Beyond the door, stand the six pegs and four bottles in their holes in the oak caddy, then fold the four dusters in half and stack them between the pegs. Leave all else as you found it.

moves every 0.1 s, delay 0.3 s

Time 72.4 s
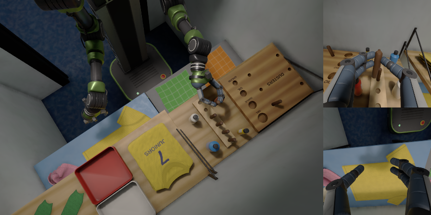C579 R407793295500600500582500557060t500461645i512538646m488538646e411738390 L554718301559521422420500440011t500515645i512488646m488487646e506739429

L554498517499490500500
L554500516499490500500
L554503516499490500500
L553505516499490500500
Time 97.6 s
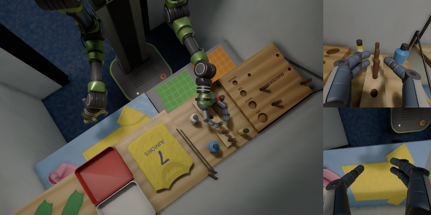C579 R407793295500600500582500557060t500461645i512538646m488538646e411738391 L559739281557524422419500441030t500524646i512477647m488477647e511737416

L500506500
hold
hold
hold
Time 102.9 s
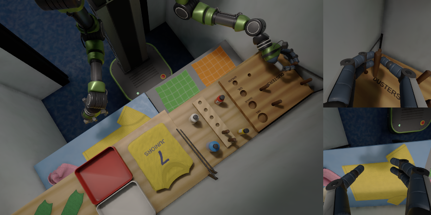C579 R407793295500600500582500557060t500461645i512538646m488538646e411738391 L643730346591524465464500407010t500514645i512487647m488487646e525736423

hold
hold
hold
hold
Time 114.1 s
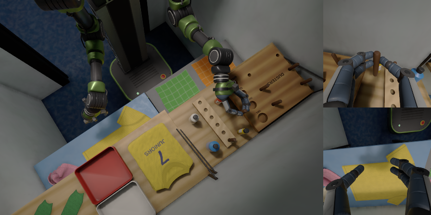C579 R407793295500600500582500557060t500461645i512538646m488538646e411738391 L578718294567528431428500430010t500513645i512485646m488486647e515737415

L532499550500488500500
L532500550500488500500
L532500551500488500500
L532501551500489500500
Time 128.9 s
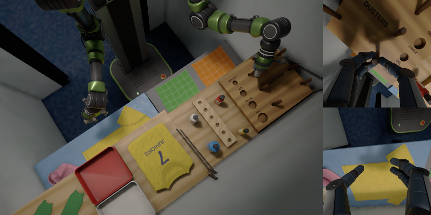C579 R407793295500600500582500557060t500461645i512538646m488538646e411738391 L602734340520598502470508405004t500511644i512487646m488492645e541725403

L498505501
L499505501
L499505501
L499506501
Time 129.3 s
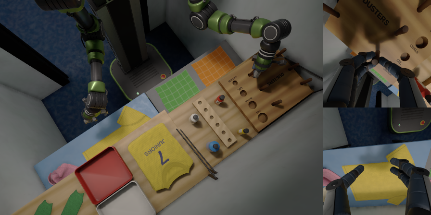C579 R407793295500600500582500557060t500461645i512538646m488538646e411738391 L601735340518598503470508405004t500511644i512487646m488492645e542725403

L499506501
L499507501
L499507501
L499507501
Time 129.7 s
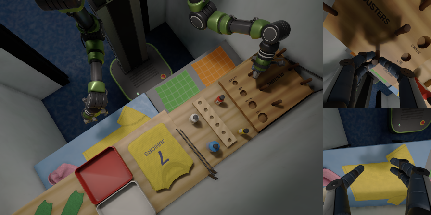C579 R407793295500600500582500557060t500461645i512538646m488538646e411738391 L601737340517598503470508405004t500511644i512487646m488492645e541726404

L499506501
L499506501
L500506501
L500506501
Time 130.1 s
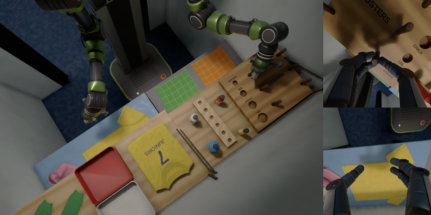C579 R407793295500600500582500557060t500461645i512538646m488538646e411738391 L601740340517598503470509405004t500511644i512487646m488492645e540727404

L500506501
L499505501
hold
L499499501
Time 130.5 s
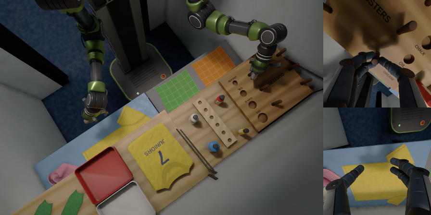C579 R407793295500600500582500557060t500461645i512538646m488538646e411738391 L601742340517598503470508405004t500511644i512487646m488492645e539727405

Lt500491497i500513495
hold
hold
hold
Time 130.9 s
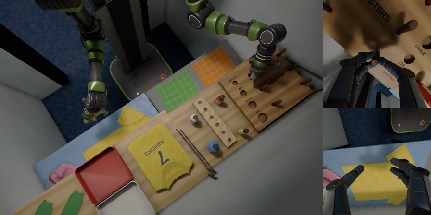C579 R407793295500600500582500557060t500461645i512538646m488538646e411738391 L601742340518598503470509405004t500511644i512488646m488492645e539727405

hold
Lt500495498i500507497m500502499
Lt500500499i500501500m500501500
Lt500502500i500499500m500498500
Lt500503500i500497500m500497500
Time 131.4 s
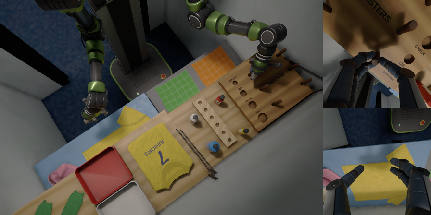C579 R407793295500600500582500557060t500461645i512538646m488538646e411738391 L601742340517598503470508405004t500511644i512488646m488492645e539727405

Lt500503500i500496500m500495500
Lt500508501i500492500m500488501
Lt500516501i500484500m500481501
Lt500523501i500478500m500475501
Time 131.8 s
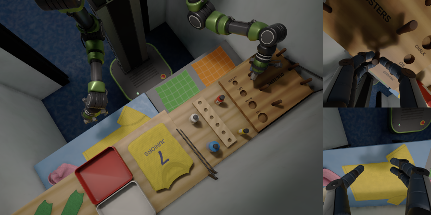C579 R407793295500600500582500557060t500461645i512538646m488538646e411738391 L601742340517598503470509405009t500514645i512485646m488490645e539727405

Lt500519500m500480500
hold
Lm500494500
Lt500502500
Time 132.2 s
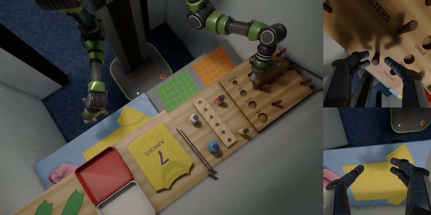C579 R407793295500600500582500557060t500461645i512538646m488538646e411738391 L601742340517598503470509405048t500533646i512467647m488469647e539727405

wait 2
L499494500
L499485501
L498474498499501499500
L494466495498503498500
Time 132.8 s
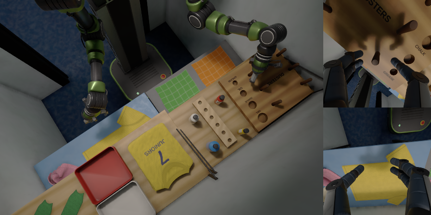C579 R407793295500600500582500557060t500461645i512538646m488538646e411738391 L601742340517598503470509405063t500541645i512461646m488460647e539727405

L488467487496507496500
L481474480494511494500
L476483473492515492500
L473488470490517491500
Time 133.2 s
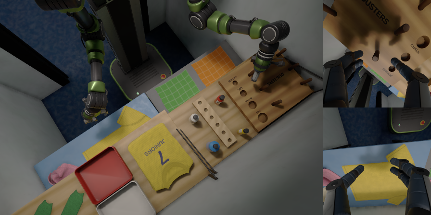C579 R407793295500600500582500557060t500461645i512538646m488538646e411738391 L600734339519598502469508405063t500541645i512461646m488460647e541725402

L472490469489517490500
L472491469489517490500
L471491468489518490500
L472491468490518490500
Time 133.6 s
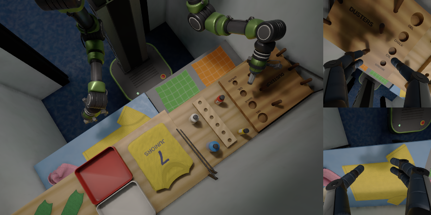C579 R407793295500600500582500557060t500461645i512538646m488538646e411738391 L593728330527596489454503411063t500541645i512461646m488460647e537726401

L472491468490518490500
L472492468489517490500
L472492468489517490500
L472493467489517490500
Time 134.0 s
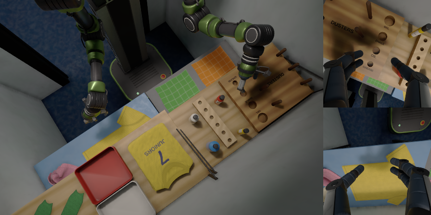C579 R407793295500600500582500557060t500461645i512538646m488538646e411738391 L584725319534590472437500422063t500541645i512461646m488460647e532728400

L471496465489518491500
L471501461489518493500
L470506457489518494500
L469508454489518495500
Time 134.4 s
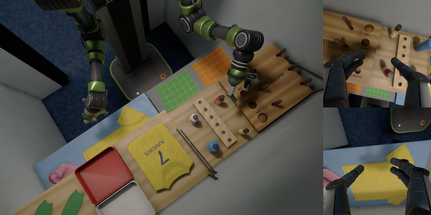C579 R407793295500600500582500557060t500461645i512538646m488538646e411738391 L575722307537581455423499436063t500541645i512461646m488460647e528729400

L469509453489518496500
L469510453488518496500
L469510453488518496500
L469510453488518496500
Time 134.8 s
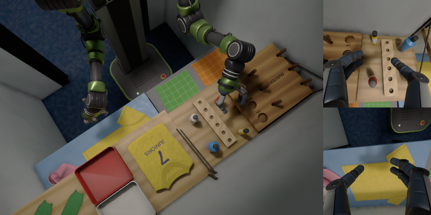C579 R407793295500600500582500557060t500461645i512538646m488538646e411738391 L566724292531573439412499453063t500541645i512461646m488460647e526729397

L471512454489517496500
L476517456491515496500
L483525459493511497500
L492535463
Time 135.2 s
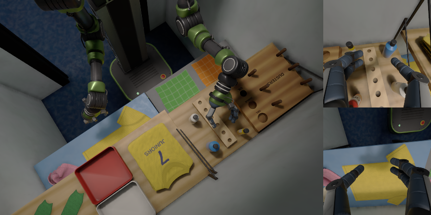C579 R407793295500600500582500557060t500461645i512538646m488538646e411738391 L555727275521563425404498472063t500541645i512461646m488460647e525727393

L498538469
L502534475499501500500
L503524484
L502513492
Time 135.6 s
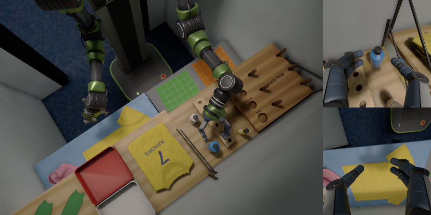C579 R407793295500600500582500557060t500461645i512538646m488538646e411738391 L550736261513556419401500484063t500541645i512461646m488460647e526723386

hold
hold
hold
hold
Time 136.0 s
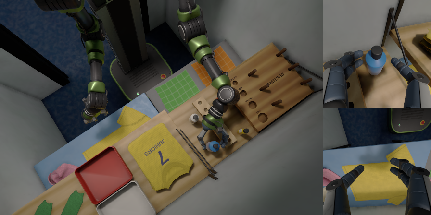C579 R407793295500600500582500557060t500461645i512538646m488538646e411738391 L551744255513556418401500485063t500541645i512461646m488460647e527720383

hold
L501499501
hold
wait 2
L501499502t500496500i500504500m500504500
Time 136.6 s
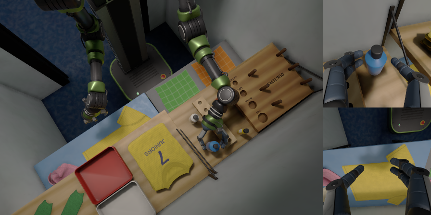C579 R407793295500600500582500557060t500461645i512538646m488538646e411738391 L551744255513556418401500484063t500541645i512461646m488460647e527720383

L502499503t500495500i500505500m500505500
Lt500495500i500505500m500505500
Lt500495500i500505500m500505500
Lt500495500i500505500m500505500
Lt500495500i500505500m500505500
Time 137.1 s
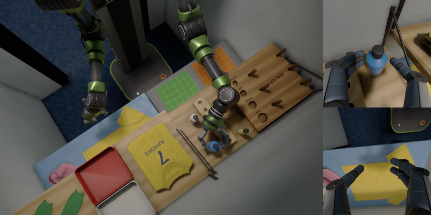C579 R407793295500600500582500557060t500461645i512538646m488538646e411738391 L551744256513556418401500484055t500537646i512465646m488464647e527720383

Lt500495500i500505500m500505500
Lt500495500i500505500m500506500
Lt500500499i500505500m500506500
Lt500497499i500502500m500502499
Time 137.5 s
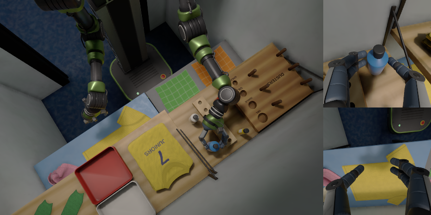C579 R407793295500600500582500557060t500461645i512538646m488538646e411738391 L551744256513556418401500484044t500531646i512470646m488470647e527720383

Lt500490498i500505499m500506498
Lt500484496i500509498m500509497
Lt500483495i500511497m500511497
Li500512497m500513497
Lt500485496
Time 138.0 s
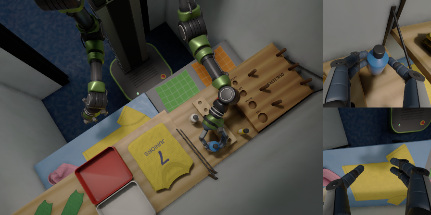C579 R407793295500600500582500557060t500461645i512538646m488538646e411738391 L551744256513556418401500484041t500530645i512472647m488472647e527720383

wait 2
L500491501
L501481502
L503467506500498500500
L505458512500497500500
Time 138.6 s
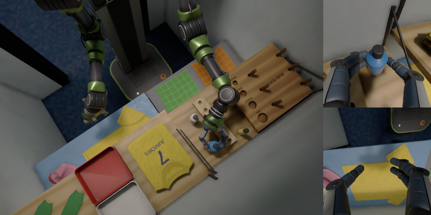C579 R407793295500600500582500557060t500461645i512538646m488538646e411738391 L551744256513556418401500484039t500528645i512472647m488472647e527720383

L507452518500495500500
L510452522499493500500
L515457524500491500500
L520464525500490500500
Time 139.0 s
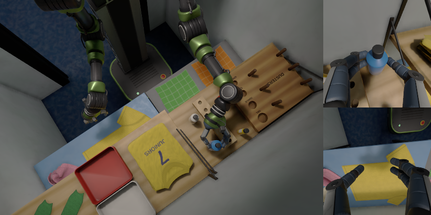C579 R407793295500600500582500557060t500461645i512538646m488538646e411738391 L553735258514556419402500482039t500528645i512472647m488472647e527721384

L528475526500488500500
L536484526500486500500
L541492527500484500500
L544495527500483500500
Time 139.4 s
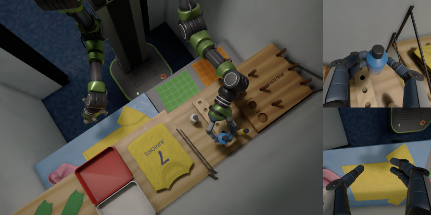C579 R407793295500600500582500557060t500461645i512538646m488538646e411738391 L558721265522556420404500473039t500528645i512472647m488472647e528723387

L544497527499483500500
L545499526499483500500
L545504523500484500500
L546507520500484500500
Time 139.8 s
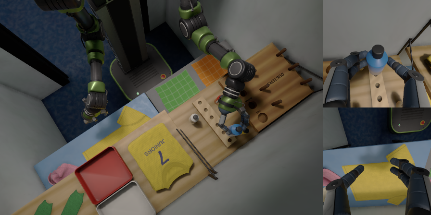C579 R407793295500600500582500557060t500461645i512538646m488538646e411738391 L572718274536556426410500456039t500528645i512472647m488472647e529725391

L547512516500484500500
L547514515500484499500
L546516513500484499500
L545518513500485499500
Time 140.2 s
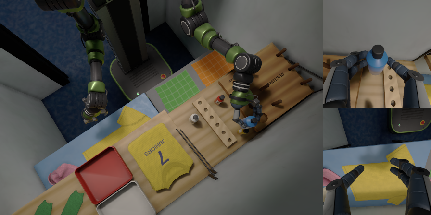C579 R407793295500600500582500557060t500461645i512538646m488538646e411738391 L587720281549556433420499441039t500528645i512472647m488472647e531726394

L541523512500488500500
L536528512500491500500
L528528510
L519525508
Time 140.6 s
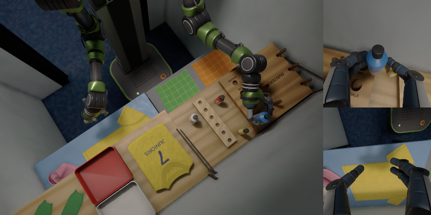C579 R407793295500600500582500557060t500461645i512538646m488538646e411738391 L603726285560556443431500427039t500528645i512472647m488472647e534725395

L511516505
hold
Lt500486497i500513496
hold
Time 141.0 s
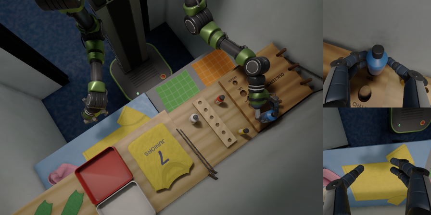C579 R407793295500600500582500557060t500461645i512538646m488538646e411738391 L612735288563556447436500423039t500528645i512472647m488472647e535725397

hold
hold
hold
L498498501
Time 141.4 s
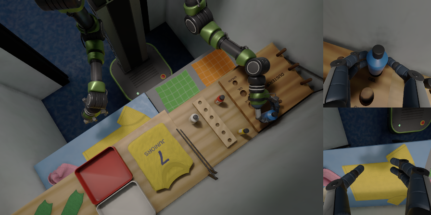C579 R407793295500600500582500557060t500461645i512538646m488538646e411738391 L613736289563556447436500423039t500529645i512472646m488472647e536725397

hold
hold
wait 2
L499500502
L498502502
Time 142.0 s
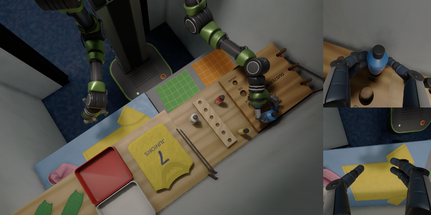C579 R407793295500600500582500557060t500461645i512538646m488538646e411738391 L613736288563556447436500423040t500529645i512473646m488472647e535725397

L498503503
L498504502
L499505502
L499506501
L499506501
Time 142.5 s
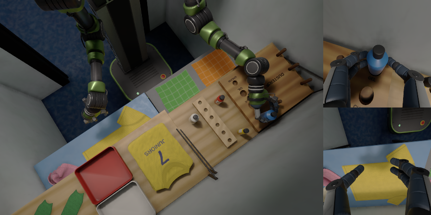C579 R407793295500600500582500557060t500461645i512538646m488538646e411738391 L612737289563556447436500423040t500529645i512473646m488472647e535726397

L499506501
L499506501
L499506501
L499506501
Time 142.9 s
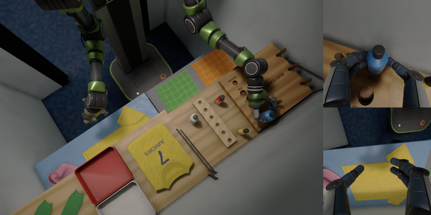C579 R407793295500600500582500557060t500461645i512538646m488538646e411738391 L612740289563556447436500423040t500529645i512473646m488472647e535726398

L499506502
L499506502
L500506501
L500507501
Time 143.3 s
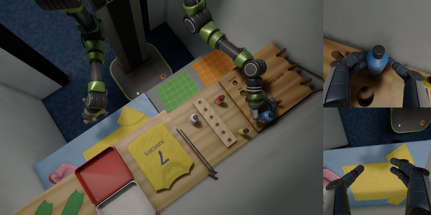C579 R407793295500600500582500557060t500461645i512538646m488538646e411738391 L612742289563556447436500423040t500529645i512473646m488472647e534726398

L499499501
hold
hold
L500499501
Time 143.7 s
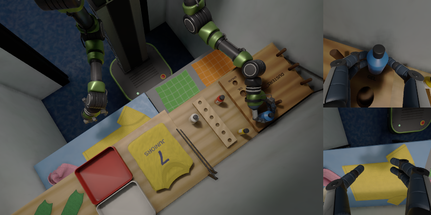C579 R406793295500600500582500557060t500461645i512538646m488538646e411738391 L612743289564556446436500423039t500529645i512473646m488472646e534726398

hold
hold
hold
L500499501
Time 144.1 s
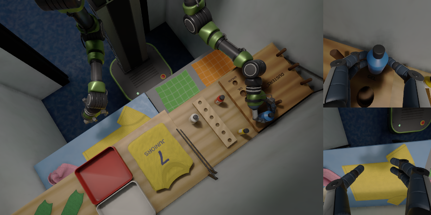C579 R407793295500600500582500557060t500461645i512538646m488538646e411738391 L612743289563556447436500423039t500529645i512473646m488472646e534726398

hold
L500501500
L500502501
L500503501
L500504501
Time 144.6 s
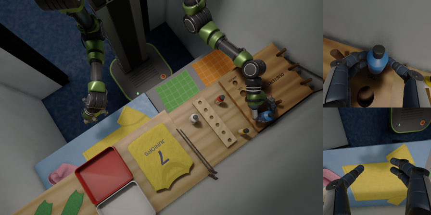C579 R407793295500600500582500557060t500461645i512538646m488538646e411738391 L612743289563556447436500423039t500529645i512473646m488472646e534726398

L500506501
L500499501
hold
hold
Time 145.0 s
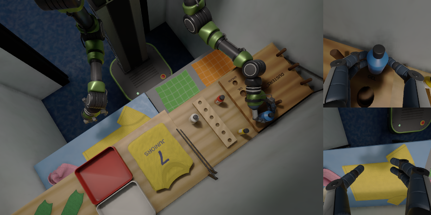C579 R406793295500600500582500557060t500461645i512538646m488538646e411738391 L612743289563556447436500423039t500529645i512473646m488472646e534726398

hold
hold
hold
Lt500488497i500509498m500509498
